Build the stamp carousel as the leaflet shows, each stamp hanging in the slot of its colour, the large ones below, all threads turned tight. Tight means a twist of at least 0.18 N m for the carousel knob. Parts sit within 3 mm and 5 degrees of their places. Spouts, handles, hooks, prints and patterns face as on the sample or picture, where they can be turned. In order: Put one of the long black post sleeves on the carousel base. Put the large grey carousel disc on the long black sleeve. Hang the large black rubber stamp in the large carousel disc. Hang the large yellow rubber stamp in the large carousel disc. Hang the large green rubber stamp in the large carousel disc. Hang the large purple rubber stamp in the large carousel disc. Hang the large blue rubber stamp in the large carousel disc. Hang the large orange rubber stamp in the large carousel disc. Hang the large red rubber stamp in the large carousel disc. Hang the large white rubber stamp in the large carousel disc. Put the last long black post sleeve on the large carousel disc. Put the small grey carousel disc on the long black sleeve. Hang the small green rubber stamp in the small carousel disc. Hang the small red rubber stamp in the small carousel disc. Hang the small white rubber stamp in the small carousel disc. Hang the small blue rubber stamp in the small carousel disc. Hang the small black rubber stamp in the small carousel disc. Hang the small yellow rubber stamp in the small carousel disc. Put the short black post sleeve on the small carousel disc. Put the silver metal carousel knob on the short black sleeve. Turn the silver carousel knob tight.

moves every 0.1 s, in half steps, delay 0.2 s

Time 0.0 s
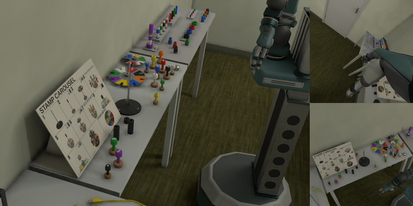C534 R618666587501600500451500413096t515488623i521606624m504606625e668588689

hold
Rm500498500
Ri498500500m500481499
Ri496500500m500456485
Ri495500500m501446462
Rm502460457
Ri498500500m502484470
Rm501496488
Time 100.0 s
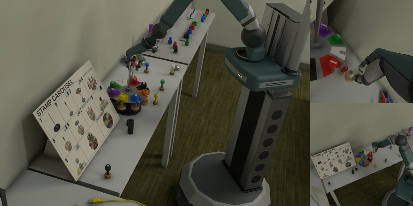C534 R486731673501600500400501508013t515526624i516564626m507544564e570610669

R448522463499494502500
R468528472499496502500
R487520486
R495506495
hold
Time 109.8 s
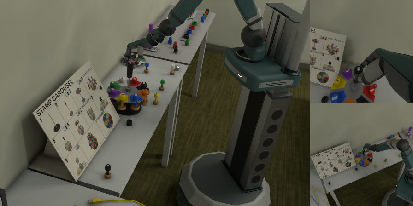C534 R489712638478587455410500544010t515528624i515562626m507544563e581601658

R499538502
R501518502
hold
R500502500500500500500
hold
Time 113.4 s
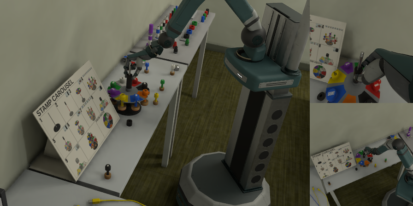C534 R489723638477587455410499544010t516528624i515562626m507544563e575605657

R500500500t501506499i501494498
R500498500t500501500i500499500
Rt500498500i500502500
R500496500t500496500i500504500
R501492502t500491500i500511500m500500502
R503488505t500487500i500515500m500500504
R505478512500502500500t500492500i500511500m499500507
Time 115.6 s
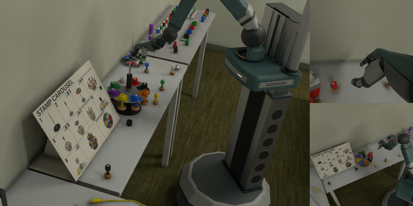C534 R493734695461586468436500577031t515515624i515579626m506544574e571612682

R511528609502520501500
R509528608500520500500
R509528608501520498500
R511526609500518500500
R513522610500518500500
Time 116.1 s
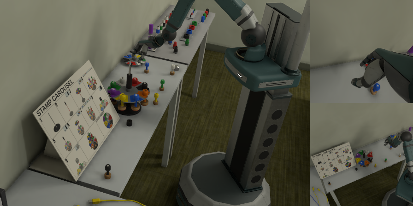C534 R495741723456586475451500587031t515515624i515579626m506544574e569619696

R513520610500518500500
R511520607502518501500
R510520598502516501500
R505520576500510500500
R501520548500506500500
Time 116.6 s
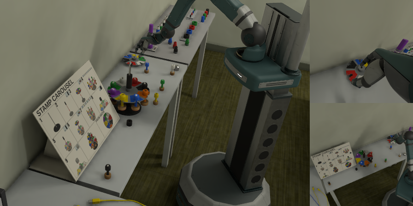C534 R497747750453587483466500594031t515515624i515579626m506544574e570628708

R500512523
hold
hold
R502500501500500500500
R498502499t500505500i500494500
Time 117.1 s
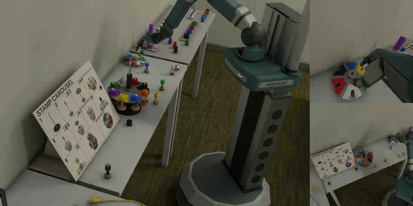C534 R497751759452587485470500595031t515515624i515579626m506544574e570632711

R492512498
R487524496500498500500t500505500i500493500
R483532493t500505500i500493500
R481532495500496500500t500504500i500493500
R485528494t500504500i500493500
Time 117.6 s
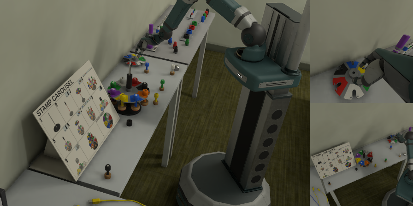C534 R494755758453587484469500595022t515521625i515571626m506544574e567636712

R487522494t500505500i500493500
R493514496t500505500i500498499
Rt500501500i500496499
Rt500505499i501492498
Rt501509498i502488497m500500497
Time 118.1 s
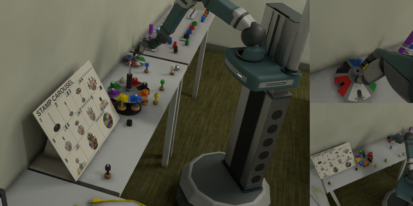C534 R492759757453587483467500594015t515524625i515565626m506544574e565640712

R500498500t501511497i502487497
R501480496t501512497m500500497
R501454490500498500500i501489497m500500497
R499426475502496501500t501511498m500500497
R499410460500494500500m500500497
R497404445500492500500
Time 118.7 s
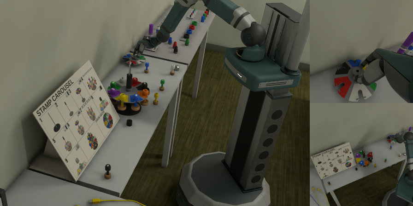C534 R492753756453587483467500594014t515525624i515563626m506544570e567633709

R495408436500490500500m500500497
R495414428500488500500
R493418423500488500500
R490424418498486499500m500500497
R490428412498486499500
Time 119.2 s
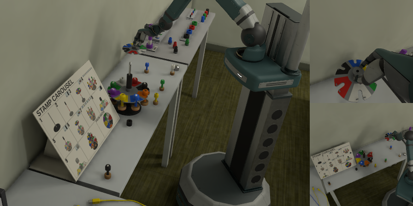C534 R491730741454587480459499591014t515525625i515563626m506544566e575614697

R487434407500484500500
R485442404500482500500
R485450400500482500500
R483456398498480499500
R484462394498480499500
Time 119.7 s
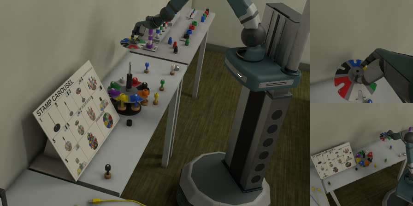C534 R489713718457587474447499585014t515525625i515563626m507544563e583602684

R487466392500480500500
R490470389500478500500
R494472388500478500500
R499474387498478499500
R502472388498480499500
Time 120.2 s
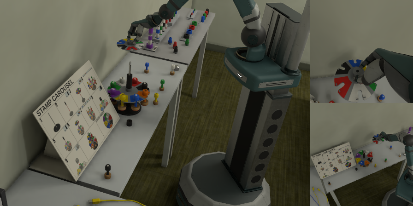C534 R486704691463587467432499573014t515525625i515563626m507544563e588597673

R504474389498478499500
R507474388500478500500
R507474388500478500500
R507474388500478500500
R505476393500478500500
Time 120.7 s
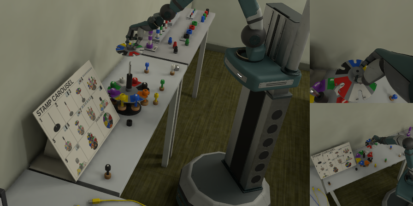C534 R487697663470587460419500559014t515525625i515563626m507544563e594594665

R504482399498480499500
R501494423498486499500
R501506452498492499500
R500508477
R501504490
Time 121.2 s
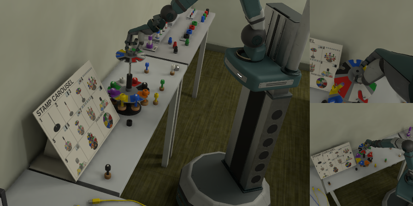C534 R489693640478587456411500545014t515525625i515563626m507544563e595593660

R501500496
hold
R500500500
R501504502499500504500
R503508505498502506500
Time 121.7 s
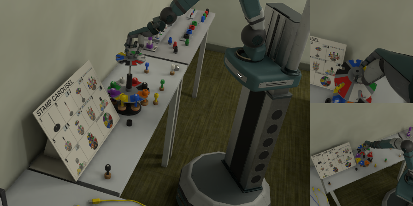C534 R489694638478587455411500545014t515525625i515563626m507544563e594593660

R503510505
R499510504
R499510502
hold
hold
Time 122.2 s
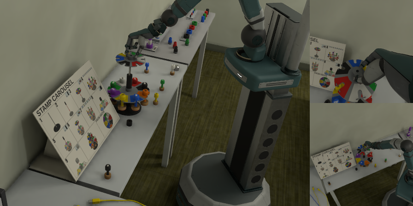C534 R489697639475586455411498545014t515525625i515563626m507544563e593594660

hold
R500518500
R500540500
R500560500
R500568500
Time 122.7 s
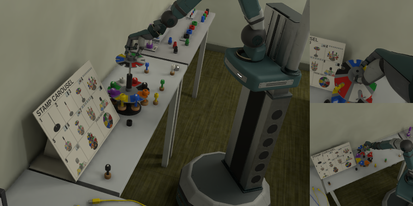C534 R489699639475586455411498545014t515525625i515563626m507544563e590595659

R500556500
R500536500
R502516501
hold
hold
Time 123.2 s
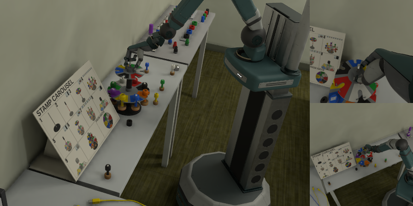C534 R489713638475586455411499545014t515525625i515563626m507544563e582600658

R500500500t500506499i501494499
R500498500t500499500i500499500
Rt500498500i500502500
R500496500t500496500i500504500
R501492502t500491500i500511499m500500502
R503488505t500494500m500497504
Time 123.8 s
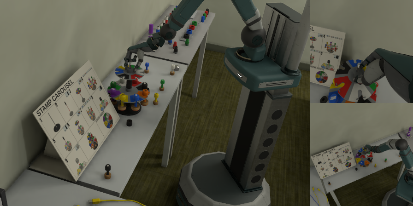C534 R489712638475586455411498545018t515522625i515566626m507544563e582600658

R505478512500502500500t500499500i500506500m500498507
R509470519i500501500m500499507
R521470529504500499500t500502500m500501506
R531482538511498497500
R537500546518492495500t500501500m500501502
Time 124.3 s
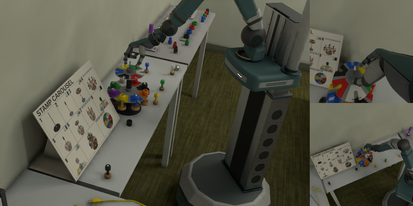C534 R491707642475586456412498547025t515518625i515574626m507542572e588596660

R544520552525486493500
R549532553529482492500
R551540556529480492500m500500501
R553550556528482489500
R556558558526482489500
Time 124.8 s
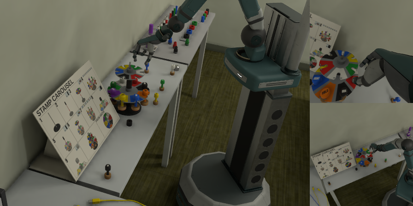C534 R503712656484595473406494534024t515519625i515574625m507543574e592594664

R558560558524486490500
R560560561521490491500
R559560562517494490500
R559558562515498492500
R559558562512500493500
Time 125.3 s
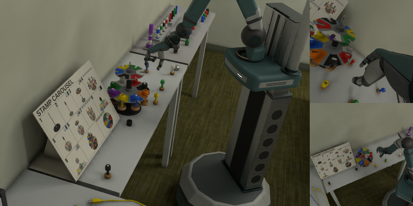C534 R519728671495600492403497522024t515519625i515574625m507543574e588597669

R556556558510502493500
R542550543508502494500
R523540527505502497500
R511524513
hold
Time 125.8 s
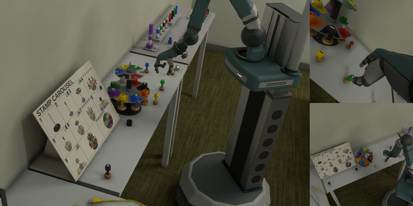C534 R531741683500600500403500523024t515519625i515574625m507543574e579603676

R501500502
hold
R500502500t500506500i500495500
R500514500
R500528500t500506500i500495500
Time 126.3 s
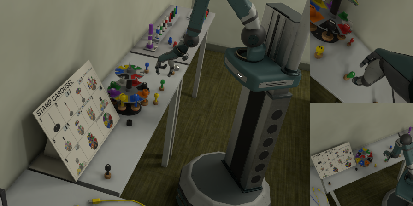C534 R531742684500600500403500524022t515521625i515573626m507543574e578603676

R500538500t500505500i500494500
R498538499t500505500i500494500
R500532500t500505500i500494500
R500526500t500505500i501494500
R500516500t500505500i501494500
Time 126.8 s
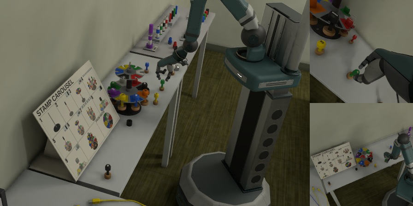C534 R531751684500600500403500524009t515529625i515564626m507543574e571610678

Rt500503499i500497499
Rt501507498i501493498m500500498
Rt501511496i501490496m500500497
R500498500t501512496i502489496m500500497
R495482496m500500497
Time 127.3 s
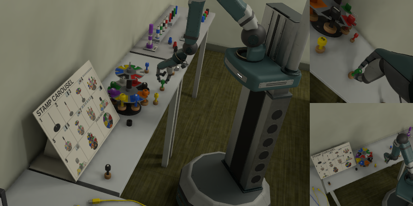C534 R531753684500600500403500524007t515531625i516562626m507543573e569612679

R488462490500496500500t501511497m500500497
R472446475500492500500m500500497
R455438462500488500500
R445434453500484500500m500500497
R441432450500484500500
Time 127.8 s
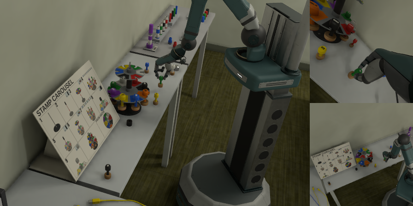C534 R526743680500600500402500518007t515531624i516562625m507543568e576605674

R444430449500486500500m500500497
R446430449498488499500
R442432448500488500500m500501498
R440434448500488500500
R442438448500488500500
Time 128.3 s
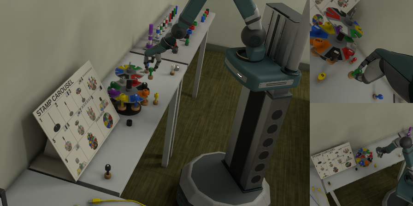C534 R511725667500600500400500506007t515531624i516562625m507544564e586597667

R445440451500488500500m500501499
R458452459
R469466470499494502500
R483484485
hold
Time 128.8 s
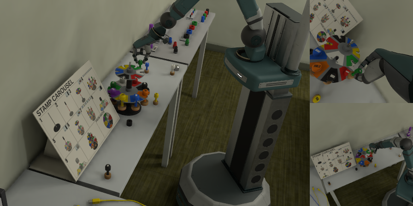C534 R499711657500600500400500497008t515531624i516562625m507545563e589596663

R501500498
hold
R499500498
R494500486500496500500
R489500474502492501500
R486502467502492501500
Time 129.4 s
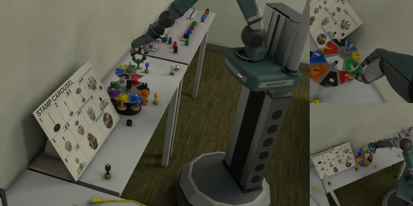C534 R497711655500600500400500495008t515531624i516562625m507545563e589596662

R486504469500494500500
R485504479500496500500
R482504491
R475502499
R470500504
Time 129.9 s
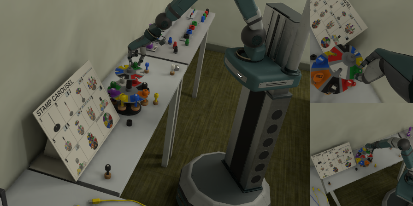C534 R493711649500600501400500490008t515531624i516562625m507545563e585598660

R464500502t502511497i501490497
R461500497
R463500492
R465500486
R469500479499498502500
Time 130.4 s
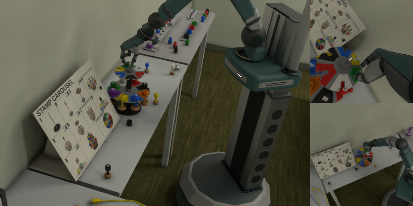C534 R484712648500600501400500490008t516531624i516562625m507545563e580602660

R472500475499496502500
R477498473499494502500
R482500474
R491504481500496500500
R496508486
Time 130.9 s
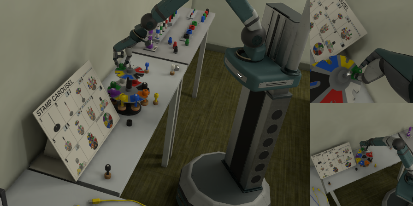C534 R477712642499600501401499487008t516531624i516562625m507545563e575605658

hold
hold
hold
hold
Rt501506499i501494499
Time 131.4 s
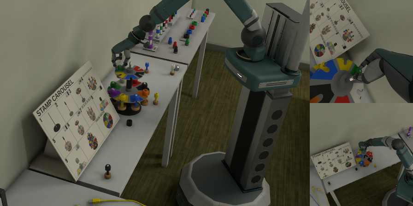C534 R477713641499600501401499486008t516531624i516562625m507545563e574606657

Rt500501500i500499500
R500498500t500498500i500502500
R500494500t500496500i500504500
R502478501t500491500i500509500m500500502
R501462502t500490500i500509500m500499505
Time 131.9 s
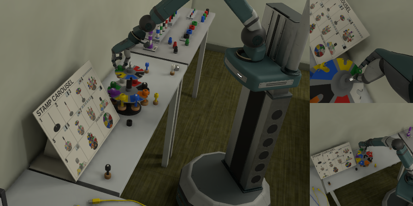C534 R477712641499600501401499486011t516529625i516565626m507545563e575606657

R505462512500502500500t499493500m500500506
R507476525500504500500m499500506
R513502549501510498500m499499505
R519524572499514498500m500499504
R523542581498516499500m500499503
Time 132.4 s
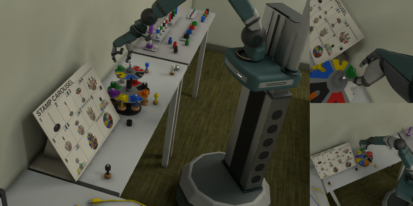C534 R478706646499600501401499490025t515519625i516574626m506544571e579602659

R521556579500516500500
R518578568500514500500
R515594556500512500500
R512604545500508500500
R511602536500506500500
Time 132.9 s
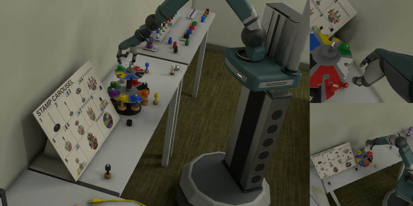C534 R484723664500600500400500503025t515519625i516574626m506543574e573606665

R506586524500504500500
R503562513
R502532507
R501510502
R502500501500500500500
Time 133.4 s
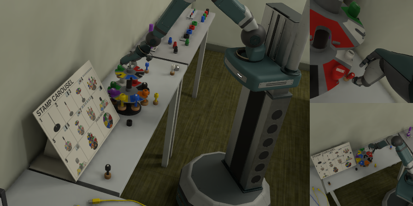C534 R485742669500600500400500506025t515519625i516574626m506543574e563616668

hold
R500502500t500506500i500494500
R500514500
R500528500t500505500i500494500
R500536500t500505500i500494500
R499536502t500505500i500494500
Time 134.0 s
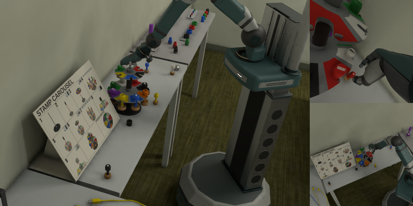C534 R485744669500600500400500506017t515524625i516569626m506543574e562618668

R500532500t500505500i500494500
R500526500t500505500i500494500
R500516500t499505500i500494500
Rt500503499i500496499
Rt501507498i501492497m500500499
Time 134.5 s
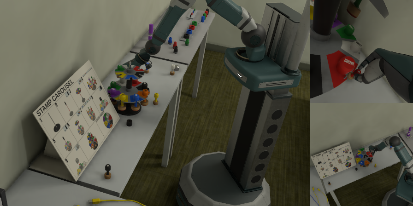C534 R485752669500600500400500506008t515529625i516562626m506543574e558623668

Rt502511497i502489496m500500497
R502498501t501512496i502489496
R502482501m500500497
R502460501t501511497m500500497
R507432498m500500497
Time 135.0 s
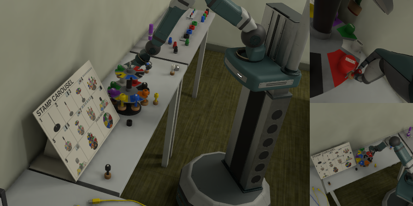C534 R485751669500600500400500506007t515530624i516561626m506544571e559622668

R513414497
R522404496m500500497
R526404495
R530406488500498500500m500500497
R535414479500496500500
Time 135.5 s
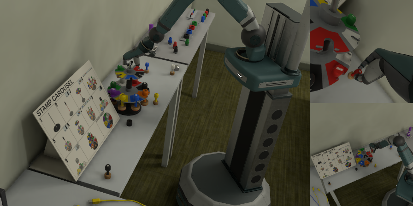C534 R489730669500600500400500506008t515530624i516561625m506544567e572607667

R537432465501492498500m500500497
R536450454501490498500
R535462441501488498500
R539470436500486500500m500501499
R537482444500488500500
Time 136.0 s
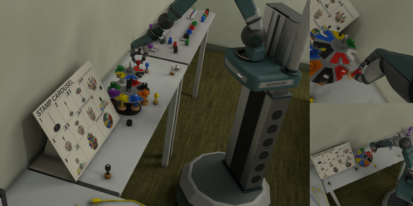C534 R499713659500600500400500499008t515530624i516561625m506544563e588596664

R528492460500492500500
R513498477
R505500489499498498500
hold
hold
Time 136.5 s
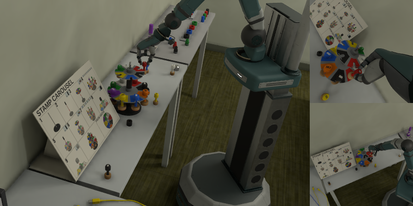C534 R505711650500600500400500492008t515530624i516561625m506545563e593594661

R490498493500498500500
R481498486502496501500
R478500481502494501500
R477502479500496500500
R478504481500496500500
